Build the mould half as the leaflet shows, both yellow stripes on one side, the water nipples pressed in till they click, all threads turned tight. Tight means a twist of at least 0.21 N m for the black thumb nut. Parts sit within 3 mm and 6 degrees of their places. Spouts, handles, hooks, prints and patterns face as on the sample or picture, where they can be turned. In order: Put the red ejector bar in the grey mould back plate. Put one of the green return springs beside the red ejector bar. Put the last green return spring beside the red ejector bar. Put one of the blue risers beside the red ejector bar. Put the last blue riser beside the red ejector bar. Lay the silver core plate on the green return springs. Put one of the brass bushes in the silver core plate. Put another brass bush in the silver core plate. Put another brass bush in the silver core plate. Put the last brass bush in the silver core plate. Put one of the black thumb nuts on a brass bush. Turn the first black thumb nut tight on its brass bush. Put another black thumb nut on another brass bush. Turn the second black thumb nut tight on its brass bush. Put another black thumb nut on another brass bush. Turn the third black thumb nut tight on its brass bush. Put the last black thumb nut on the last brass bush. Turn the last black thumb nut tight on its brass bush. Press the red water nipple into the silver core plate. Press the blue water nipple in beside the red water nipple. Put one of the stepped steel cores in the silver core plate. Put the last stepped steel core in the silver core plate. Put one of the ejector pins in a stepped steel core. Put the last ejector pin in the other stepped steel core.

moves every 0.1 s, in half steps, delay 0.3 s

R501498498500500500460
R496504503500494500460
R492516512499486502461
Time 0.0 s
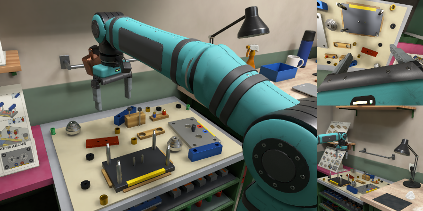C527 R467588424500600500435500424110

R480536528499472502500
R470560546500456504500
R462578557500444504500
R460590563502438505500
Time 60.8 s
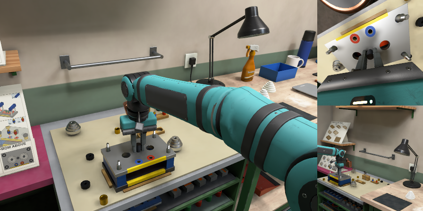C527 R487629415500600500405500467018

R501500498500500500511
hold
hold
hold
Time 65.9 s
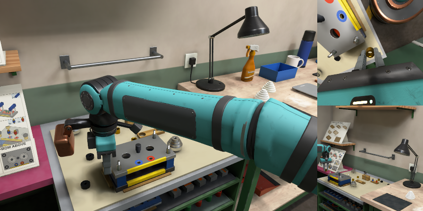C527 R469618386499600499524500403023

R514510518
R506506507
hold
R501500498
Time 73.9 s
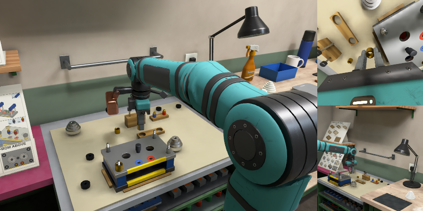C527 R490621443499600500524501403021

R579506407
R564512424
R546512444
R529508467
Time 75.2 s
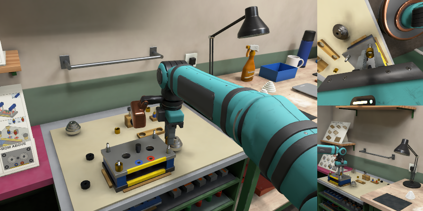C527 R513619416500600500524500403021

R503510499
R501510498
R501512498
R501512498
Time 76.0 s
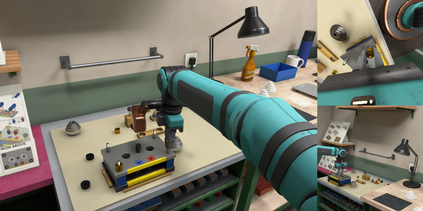C527 R513623416500600500524500403021

R502510501
R501510498
R501512498
R501512498
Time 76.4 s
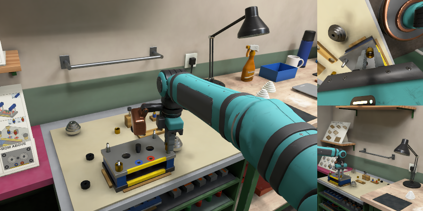C527 R513626416500600500524500403021

R501512498
R501510498
R501506498500498500513
hold
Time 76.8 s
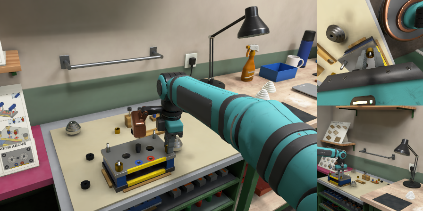C527 R513628416500600500524500403021

hold
hold
hold
hold
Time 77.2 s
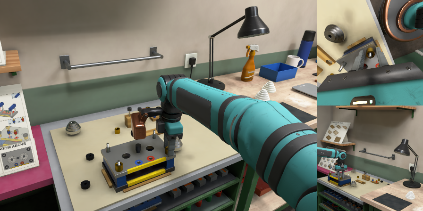C527 R513629416500600500525500403034

R501482498
R499466502500502500500
R487446514
R472438531500504500510
R447450557500508500500
R429470577500512500500
R417488589500512500500
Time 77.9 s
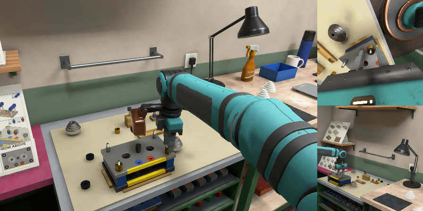C527 R512623417500600500524500403034

R412498594500512500500
R413506592500512500500
R413512592500512500500
R413518592502512501500
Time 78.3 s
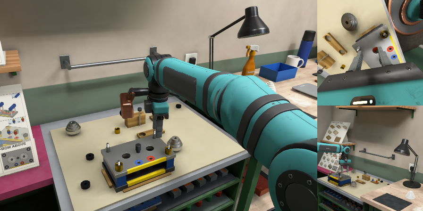C527 R499617431500600500518500402044

R413522592502512501500
R414528590502512501500
R416534586502512501500
R420542582501512503500
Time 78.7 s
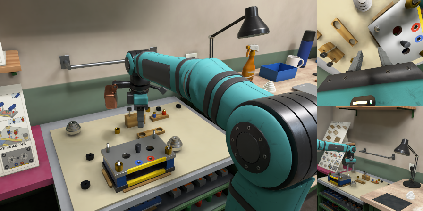C527 R483620448501600500510499400044

R428546575501510503500
R444542558502508501500
R459534541500506500500
R476520522
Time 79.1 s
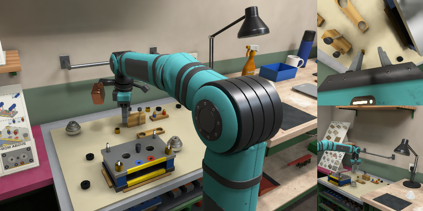C527 R468627464500600500502500400044

R489510510
R496502503502500501500
hold
hold
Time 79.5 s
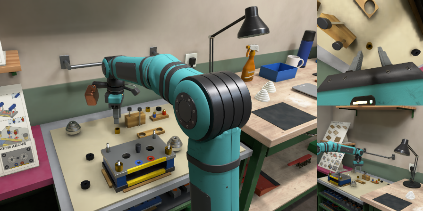C527 R461633472500600499499499400044

R501512498
R501530498
R501552498
R499564497
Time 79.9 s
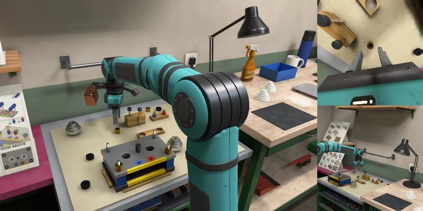C527 R460634472500600500499500400044

R499558497
R500542496
R502520496
hold
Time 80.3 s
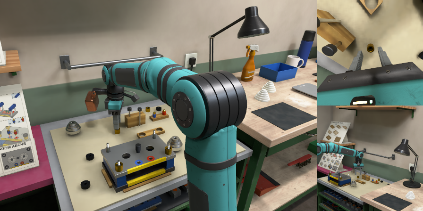C527 R460643472500600500499500400044

hold
R501496498500500500460
R501496498500500500460
R499498497500500500466
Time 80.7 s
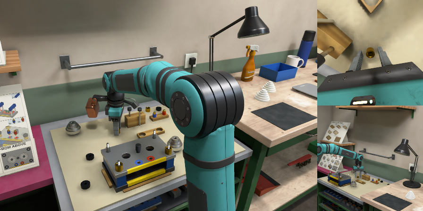C527 R461648472500600500499500400044

R499498497
hold
hold
R501482498
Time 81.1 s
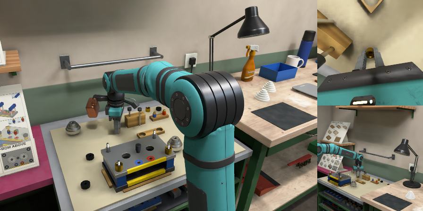C527 R461648472500600500499500400021

R502464492500502500500
R501444465500510500500
R501436432502518501500
R502434402502524501500
R502436386500528500500
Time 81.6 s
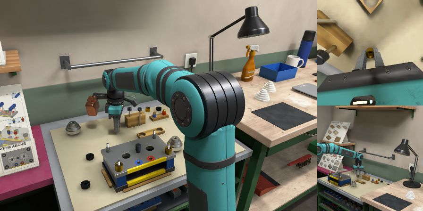C527 R461643471500600500497500400021

R503440380498530499500
R502444377498532499500
R502444377500532500500
R502444377500532500500
